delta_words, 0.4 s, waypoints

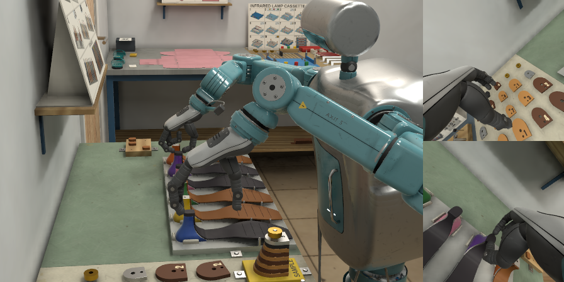R -84 527 1440, 0 100 0, -100 0 -9, 10, tips 17 29 108, 18 63 108, 6 45 63. L 1 394 836, 0 100 0, 99 0 12, 80, tips 15 1 125, 24 -94 125, 7 -94 125. Base. Camera 602, 1 32 95, 100 -2 0

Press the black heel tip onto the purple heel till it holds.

R left 2 down 6 away 2 tipaway 0 close 10t502506498i501495498m500500500 L right 0 tipaway 0 close 1t500500500i500500500m500500500 B500500500
